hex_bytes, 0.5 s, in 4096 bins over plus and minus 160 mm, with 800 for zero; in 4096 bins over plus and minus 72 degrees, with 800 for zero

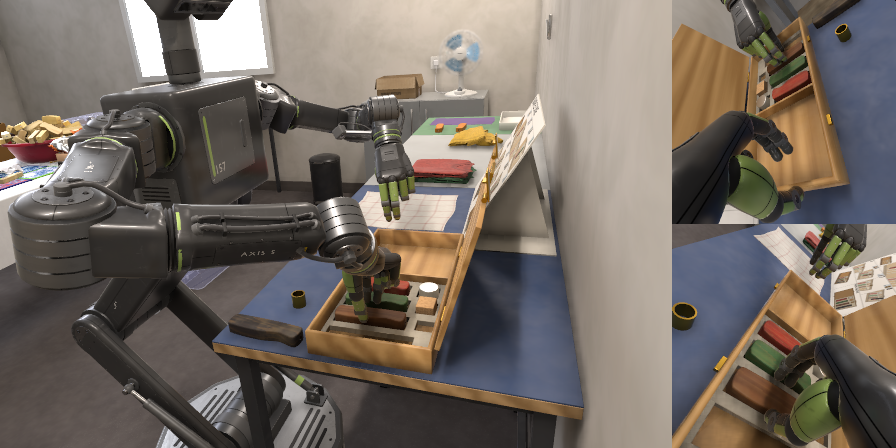R 16 404 640, 4 100 8, 35 -9 93, 33, tips 15 24 124, 24 71 125, 6 71 125, -10 43 56, -22 42 51. L 90 354 932, 10 99 0, 4 0 100, 37, tips 15 -22 124, 24 -74 125, 6 -74 125, -10 -40 66, -21 -39 59. Base. Camera 446, -3 37 93, 100 9 0

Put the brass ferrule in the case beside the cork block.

8A24925B58387E49CA8A27FE7B98017FF8298017FE8288008037DB8678087E3855BCD2B083E865757B2C93F8008008008008228007FD819802800800800800800800800800800
